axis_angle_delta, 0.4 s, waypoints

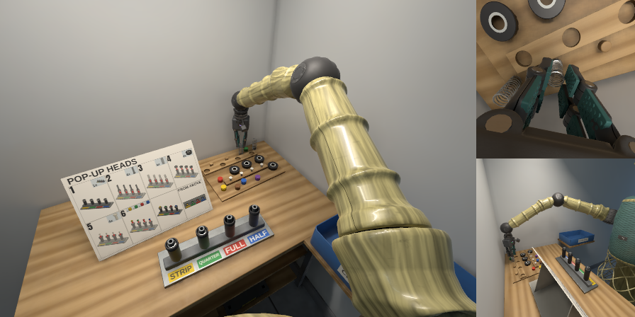R 968 -394 90, -1 -1 -100, 50 86 -1, 21. Base. Camera 130 -34 713, 72 -30 -63, -38 -93 0

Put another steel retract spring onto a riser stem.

position: -1.1 0.7 5.6; rotation: 0.04 -0.04 1.00 0.8; gripper: 1.0
base: 0.0 0.0 0.0
